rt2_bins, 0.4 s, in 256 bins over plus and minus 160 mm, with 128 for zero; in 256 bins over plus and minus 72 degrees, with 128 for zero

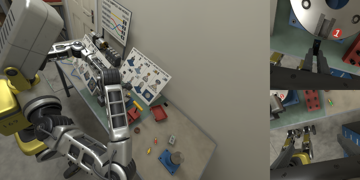R 260 -270 316, 0 0 -100, 0 -100 0, 110. L 375 -112 88, -7 -1 -100, 12 -99 0, 11. Base. Camera 82 -494 820, 55 36 -75, 73 -65 21

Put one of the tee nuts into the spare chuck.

0 128 128 128 128 128 128 0 133 128 127 128 128 127 255 128 128 128
